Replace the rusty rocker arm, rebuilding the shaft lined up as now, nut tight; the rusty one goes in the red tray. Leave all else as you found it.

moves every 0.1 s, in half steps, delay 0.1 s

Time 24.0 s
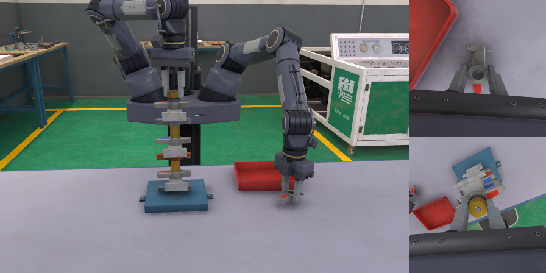C519 R478557498500600500402500518030e421500552 L564634491500600500556500417033e563527554

R498498504500486500500 L498506502
R498498504500532500500 L498500502500502500500
R498498504500574500500
R498498504500600500500e506494503 L498498502
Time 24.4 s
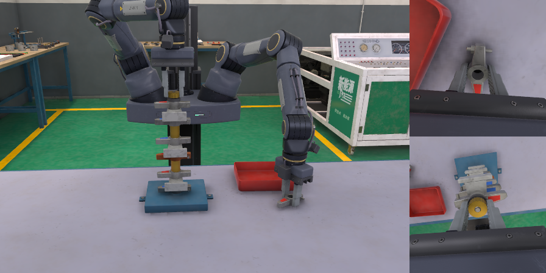C519 R478557498500600500400500502030e421501552 L564636491500600500551500414033e564529554

R498498502500610500500
R498498500500610500500
R498498502500610500500
R498498502500610500500
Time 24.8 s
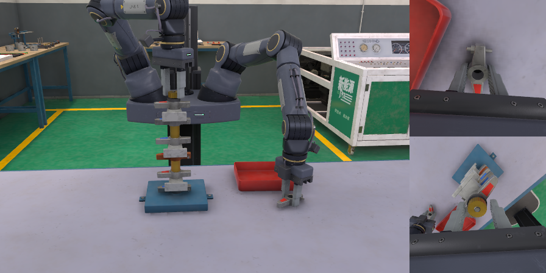C519 R478557498500600500428500569042e422498553 L564636491500600500551500414033e564529554

R498498502500614500500
R500498502500612500500
R500498502500612500500e510494505
R498500502500612500500
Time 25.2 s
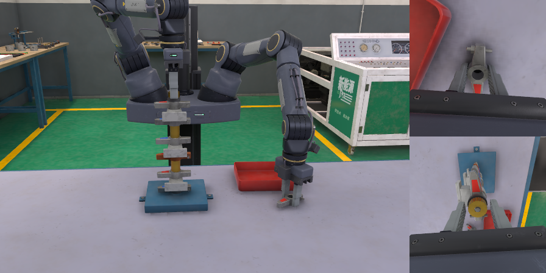C519 R478557498500600500498500600042e425495556 L564636491500600500551500414033e563529554

R498498502500612500500
R498498504500610500500
R498498502500610500500
R498498502500612500500
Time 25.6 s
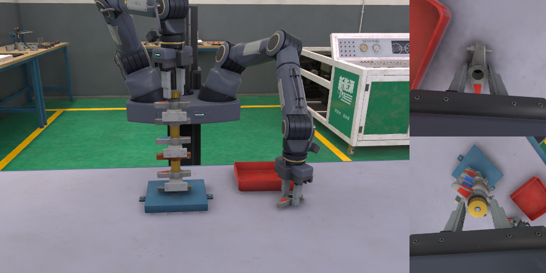C519 R478557498500600500569500572042e427493557 L564636491500600500551500414033e563529554

R498498502500610500500
R498498502500610500500
R498500502500610500500e512496505
R498498502500612500500
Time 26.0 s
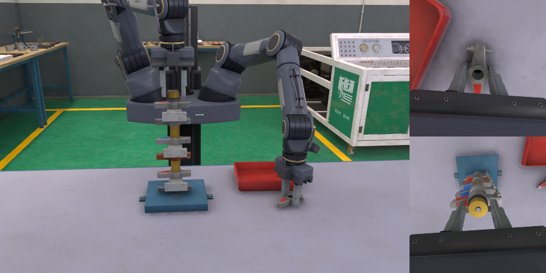C519 R478557498500600501600500501042e430490560 L564636491500600500551500414033e563529554

R498498502500612500500
R500498502500610500500
R498498502500612500500
R498498502500610500500
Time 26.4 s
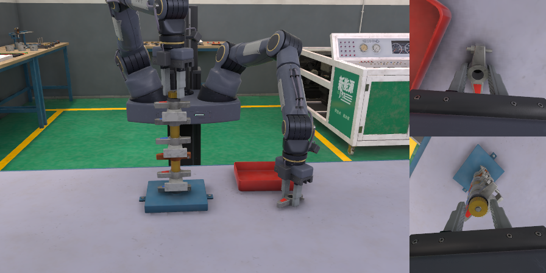C519 R478557498500600501570501429042e434488562 L564636491500600500551500414033e563529554

R498498502500610500500
R498500502500612500500e516496505
R498498502500612500500
R498498502500608500460
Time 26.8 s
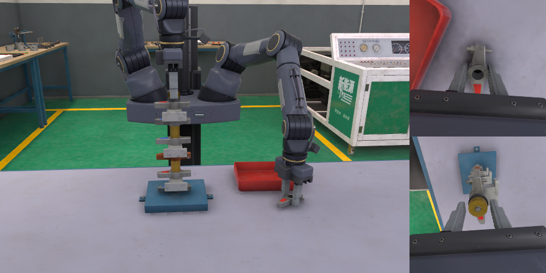C519 R478557498500600501490501401042e438486564 L564636491500600500551500414033e563529554

R500498502500588500460
R498500502500564502460
R498500502500536502500
R498498502500514500462
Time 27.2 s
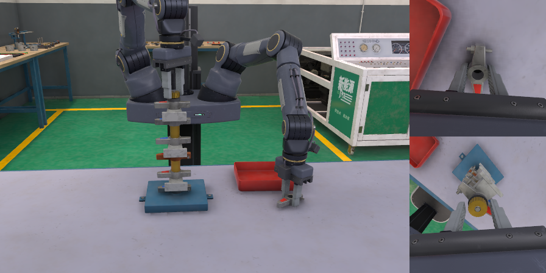C519 R478557498500600501440501420038e441485566 L564636491500600500551500414033e563529554

R498498502
hold
hold
hold
R498498502498478500500 L498500502500500500529
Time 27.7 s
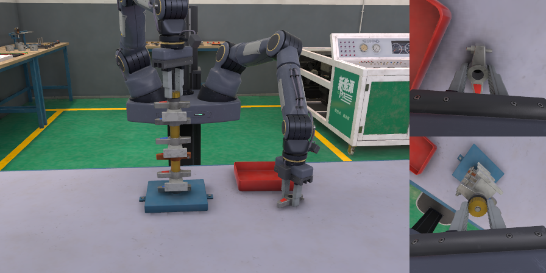C519 R478557498500600501435501424031e441485566 L564636491500600500551500414033e563529554

R498498502498452500500
R498498502500422500500
R498498502500402500500
R498498502500390500500e477512484
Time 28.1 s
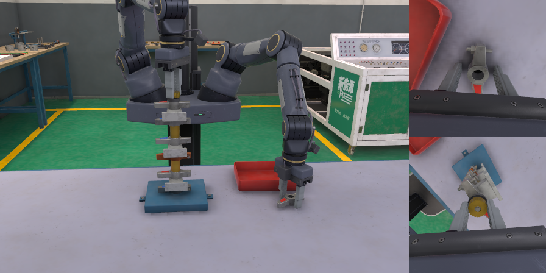C519 R478557498500600501470500405031e440486565 L564636491500600500551500414061e563529553

R498498502500388498500 L500494502
R498498502500388498500 L500484502
R498498504500390500500 L498470502
R498498504500388500500 L496450502500496498500
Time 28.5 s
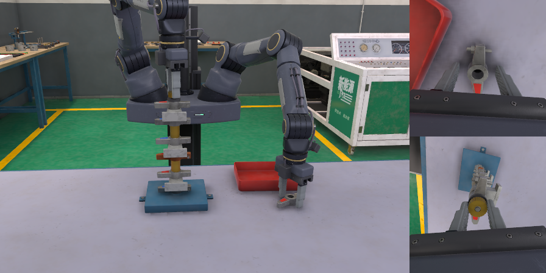C519 R478557498500600500547500412031e435487563 L564635491500600500551500414062e564528554

R498498504500388500500 L492436503502490498500
R498498504500390500500 L488442505506482496500
R498498504500388500500 L485454507508474495500
R498498504500388500500e481518484 L479464508507468493500
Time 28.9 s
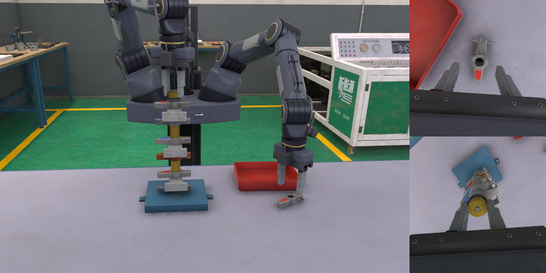C519 R478557498500600500595500470031e432489561 L562624492502600503558501419062e562521555

R498498504500388500500 L479464510509464491500
R498498504502386498500 L477464510509462491500
R498498504502386500500 L479462510509462491500
R498498504500386500500 L477464510509462491500
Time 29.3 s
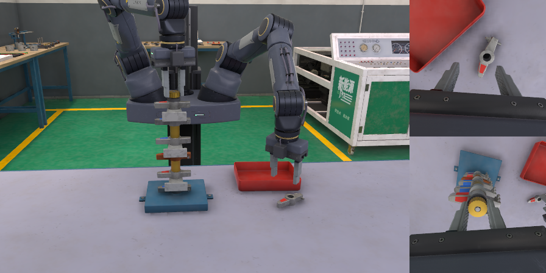C519 R478557498500600500588500547031e428491558 L558617493506599509577502436062e556516554

R498498504500388500500 L475464508509462493500
R498498504500390500500 L477466508507464493500
R498498504500386500500 L475464508504462496500
R498498504500388500500 L475462508500462496500
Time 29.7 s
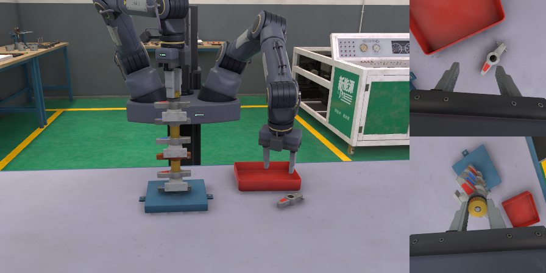C519 R478557498500600500529500596031e426494557 L554610495507598517591501459062e550514554

R498498502500388500500e487522485 L475462508496460498500
R498498502500388500500 L474464506492462499500
R498498502500390500500 L474466504488464501500e502468518
R498498502500388500500 L476466504488462501500
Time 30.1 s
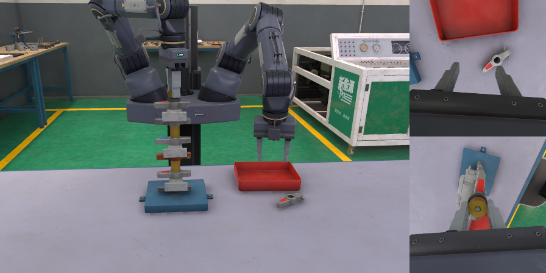C519 R478557498500600500452500588031e423497554 L548603496504599515599498486062e548508556

R498498502500388500500 L476466504488462501500
R498498502500388498500 L474464502488462501500
R498498502500392498500 L474464502488464501500
R498498502500412500500 L476466506494464502500
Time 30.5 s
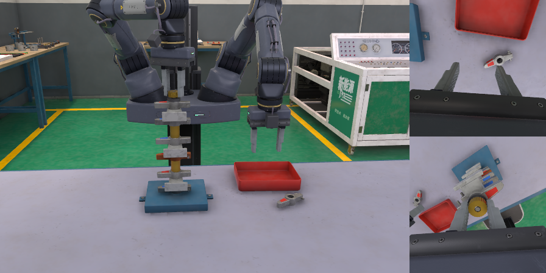C519 R478557498500600501404500528031e422500552 L544596496500600506599499513062e547500561

R498498502500438500511 L475464508500462504500
R498498502500486500500e496508496 L475464508507464507500
R498498502500532500500 L475468508513468511500
R498498502500572500500 L477472510517470515500
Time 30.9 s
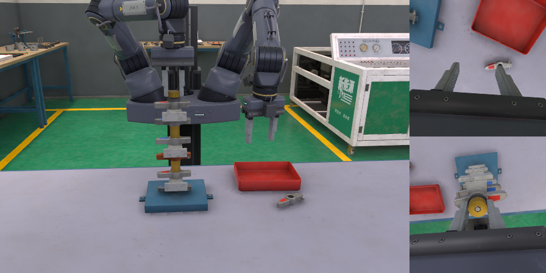C519 R478557498500600501400500497033e421501551 L539589497495600507593502538062e545495564

R500498502500600500500 L475472510521470516500
R500498504500610500500 L477470510521472516500
R498498502500610500500 L477470510521472516500
R498498502500610500500e508492505 L475470510521472516500
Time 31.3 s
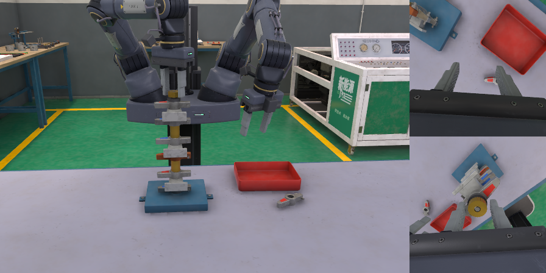C519 R478557498500600501421500562042e422499553 L534583499481596519582505557062e546498561

R500498502500610500500 L475472508521472516500
R498498502500610500500 L477470508521472516500
R498498504500612500500 L475470508521470516500
R500498504500610500500 L475468508519470516500
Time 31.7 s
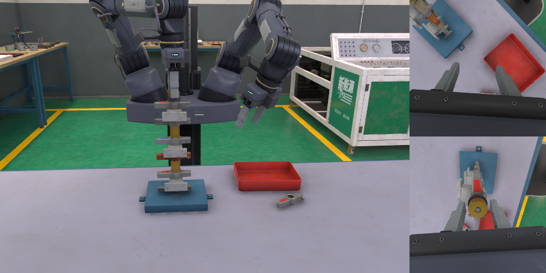C519 R478557498500600500488500599042e424496555 L529577500465590528568503573062e547502559

R500500502500612502500 L474466506518468519500
R500498502500612500500e514494503 L474466506513468517500
R498498502500612500500 L472466504509466515500
R498498502500614500500 L470464505505464516500
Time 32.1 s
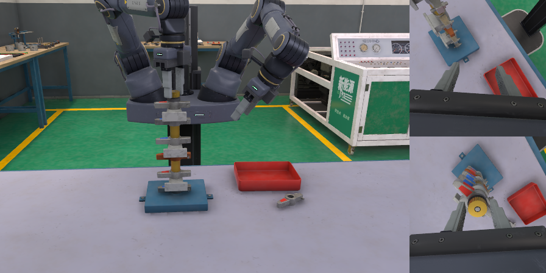C519 R478557498500600500562500578042e426493557 L524571501449581528549501587062e550502560

R500498502500610500500 L472464502503464516500
R500498502500610500500 L472464502503464516500
R498500502500612500500 L472462500503464516500
R498500502500612500500 L472462500503464514500
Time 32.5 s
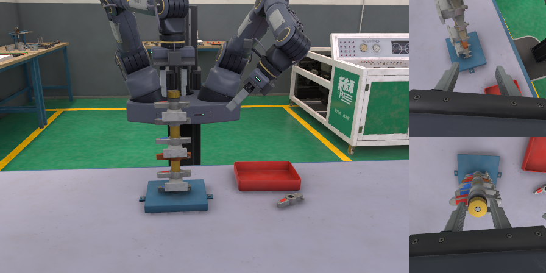C519 R478557498500600500599500510042e430491559 L518564501434574515525502597062e553496566

R498498502500610500500e510496505 L474464500503464514500
R498498502500612500500 L476466502503466514500
R498498502500612500500 L480468502503470512500
R498498502500612500500 L484476501503478508500
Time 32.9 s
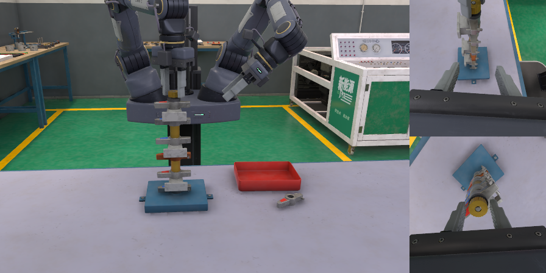C519 R478557498500600501577501437042e432489561 L513557501426567499500501600062e556489573

R500498502500610500500 L488484501502486506500
R498498502500610500500
R500498502498610500500 L498496502500498502500
R498498502498614500500
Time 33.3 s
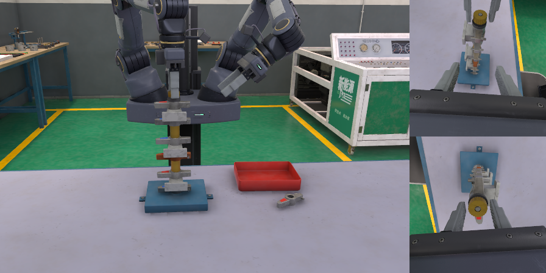C519 R478557498500600501510501400042e436487563 L511554500424564494491500600062e556486577

R498500502500608500460
R498500502500588500460 L498500502
R498500502500564500460e508502501
R498498502500536500500
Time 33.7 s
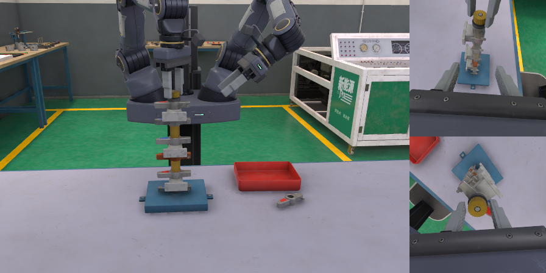C519 R478557498500600500445500417042e440486565 L511554501423564493491500600062e556486577

hold
R498498502500502500468
hold
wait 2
R498498502500478500500
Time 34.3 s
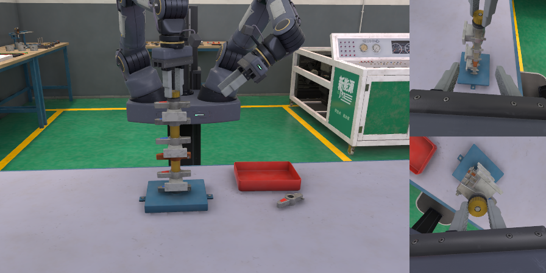C519 R478557498500600501436501423031e440486566 L511554501423564493491500600062e556486577

R498498502500452500500
R498498502500424500500
R498498502500402500500
R498498502500390500500
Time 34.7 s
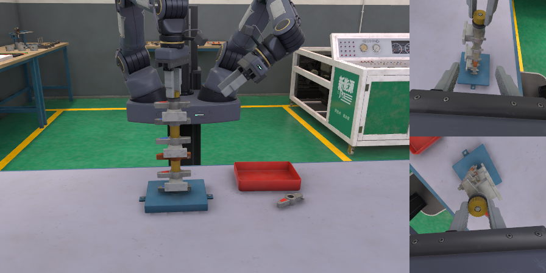C519 R478557498500600501470501405031e439486565 L511554501423564493491500600062e556486577

R498498502500388498500
R498498502500386498500
R498498504500388500500e479512484
R498498504500390500500
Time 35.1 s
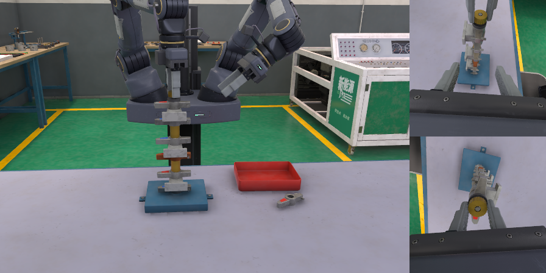C519 R478557498500600501546501411031e436487563 L511554501423564493491500600062e556486577

R498498504500388500500
R498498504500386498500
R498498504500386498500
R498498504500390500500
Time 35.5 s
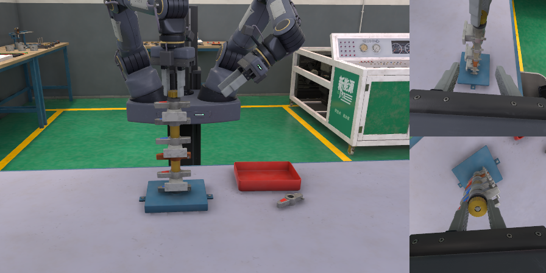C519 R478557498500600500596500470031e432489561 L511554500423564493491500600062e556486577

R498498504500388500500
R498498504500388500500
R498498504500388500500e483518485
R498498504500386500500
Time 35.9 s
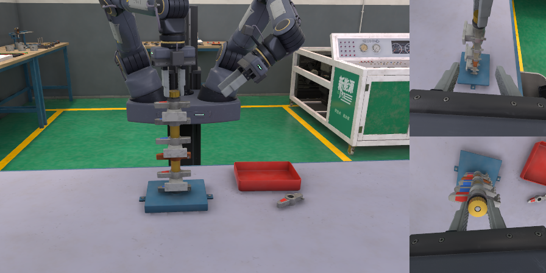C519 R478557498500600500588500548031e429491559 L511554501423564493491500600062e556486577

R496498504500390500500
R496498504500388500500
R496498504500390500500
R496498504500388500500
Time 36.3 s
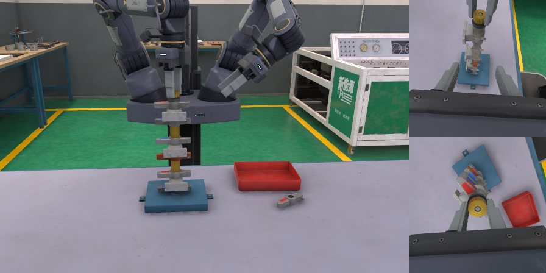C519 R478557498500600500528500596031e426494556 L511554501423564493491500600062e556486577

R496498504500388500500
R496498502500388500500e489520485
R496498502500388500500 L498498502
R496498502500388500500
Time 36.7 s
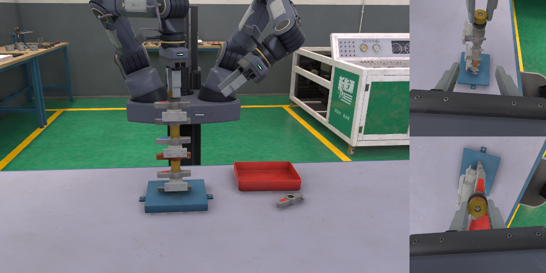C519 R478557498500600500452500588031e423497554 L511554501423564493491500600062e556486577

R496498502500388500500
R496498502500388500500
R496498502500392500500
R498498502500412500500e493518489
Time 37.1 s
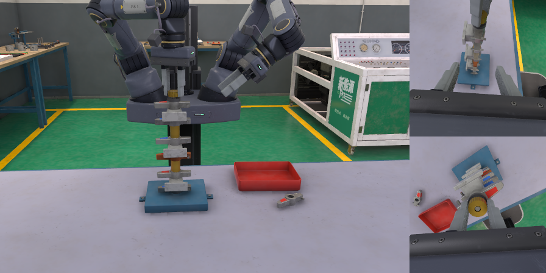C519 R478556498500600500404500527031e422499553 L511554501423564493491500600062e556486577

R498498502500438500511
R498498502500484500500
R498498502500532500500
R498498502500574500500
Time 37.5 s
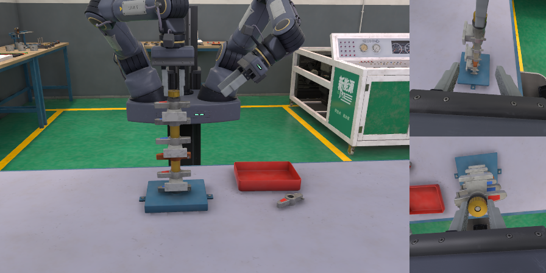C519 R478556498500600500400500497031e420501551 L511554500423564493491500600062e556486577

R498498502500600500500
R500498502500610500500
R500498502500612500500
R498498502500612500500e508494505
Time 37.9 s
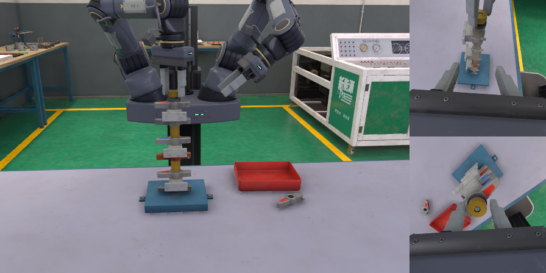C519 R478556498500600500421500561042e422499553 L511554500423564494491500600062e556486577

R498498504500612500500
R498498502500612500500
R500498502500610500500
R500498502500612500500
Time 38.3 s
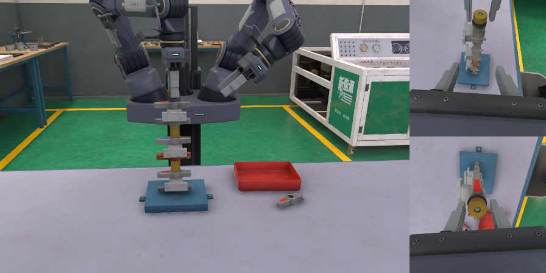C519 R478556498500600500488500599042e424496555 L511554500423564494491500600062e556486577

R498498502500612500500
R498498502500614500500
R498498502500612500500e510494505
R500498502500612500500
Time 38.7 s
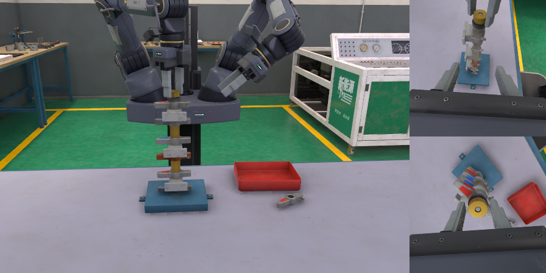C519 R478556498500600500563500578042e427493557 L511554500423564493491500600062e556486577

R498500502500610500500
R498498502500612500500
R498498504500612500500
R500498502500610500500
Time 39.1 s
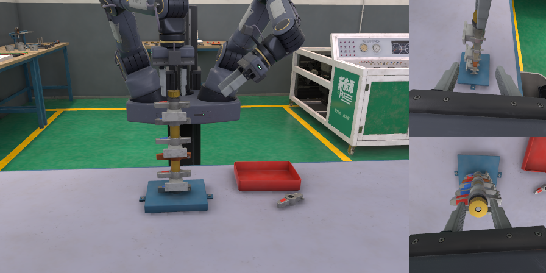C519 R478556498500600501599500511042e429491559 L511554501423564493491500600062e556486577

R500500502500612500500
R498498502500612500500
R498498502500612500500e513494507
R498498502500610500500
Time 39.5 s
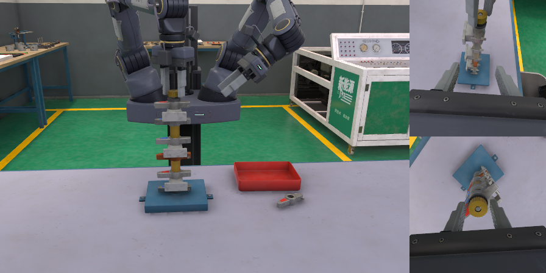C519 R478556498500600501571501430042e433488562 L511554501423564493491500600062e556486577

R498500502500612500500
R498498502500610500500
R498498502500612500500
R498498502500612500500
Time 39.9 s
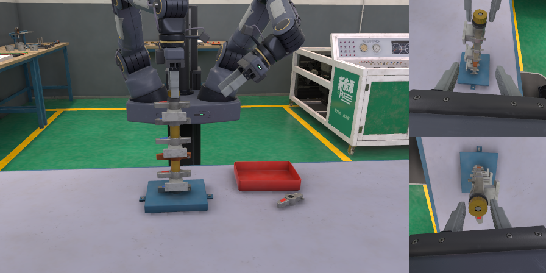C519 R478556498500600501510501400042e436487563 L511554501423564493491500600062e556486577

R500498502500608500460
R500498502500588500460e512500503
R498500502500566502460
R498500502498538502466
